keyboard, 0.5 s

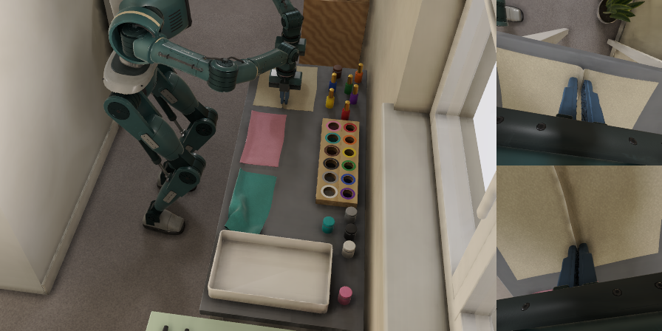R 131 1386 1550, 0 100 0, 99 0 -16, 3. L 157 1386 1741, 1 100 1, 99 -1 -15, 8. Base. Camera 1399, 0 75 67, 100 0 0

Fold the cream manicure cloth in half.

R> d2 r15 z2 L> d3 r14 x2
